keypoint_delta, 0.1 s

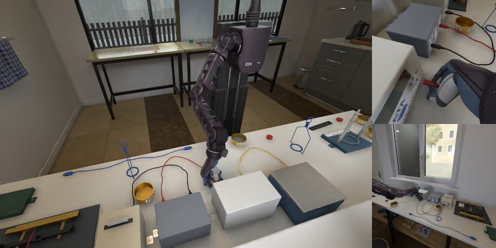R 94 585 394, 43 79 -43, -90 40 -16, 3, tips 14 26 91, 15 46 93, 5 37 55, -8 36 49, -18 34 44. Base. Camera 616, -2 58 81, 100 4 0

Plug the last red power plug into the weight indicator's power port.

R500500500496502499504498501t501504499i501494497m500500501r500500501l501500501 B500500500
